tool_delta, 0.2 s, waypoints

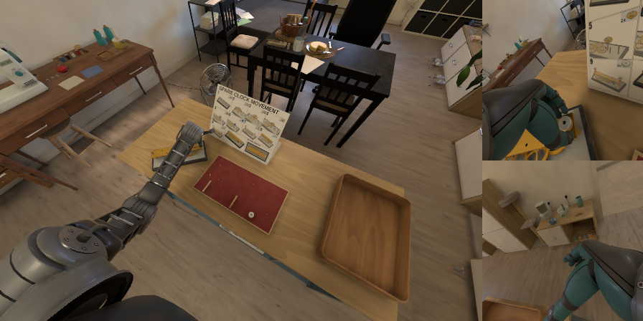R 503 494 -317, 26 57 78, 83 29 -49, 96, tips 15 -12 123, 21 106 124, 4 106 125, -13 107 122. L -229 694 537, 2 100 1, 47 0 -88, 32, tips 16 -24 124, 24 -71 125, 7 -71 125, -10 -40 66. Base. Head 36 59. Camera 787, 0 85 52, 100 0 0

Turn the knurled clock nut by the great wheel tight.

R500500500500500500500 L502500500500499447501t500500500i500500500m500500500r500500500 E500500
